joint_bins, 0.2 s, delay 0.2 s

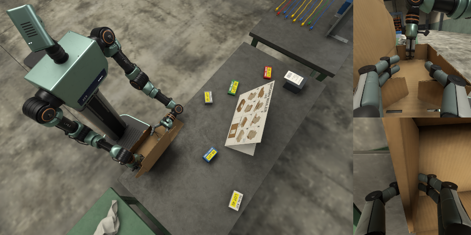R joints -2 -3 102 0 -92 -80, 439 -211 826, 13 5 -99, 17 98 7, 22, tips 0 -20 144, 12 19 145, -12 18 146. L joints 24 -2 39 81 -95 -34, 459 -13 888, -16 -98 -7, -98 17 -11, 52, tips 0 35 145, 12 -34 146, -12 -34 146. Torso joints 805. Base. Camera 826 -272 2093, -23 33 -91, 89 46 -6

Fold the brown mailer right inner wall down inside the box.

127 133 129 140 130 129 0 128 129 128 128 127 127 128 127 127 128 128 128 128 128 128 107 128 128 128 128 128 128 128 128 128 128 128 128 128
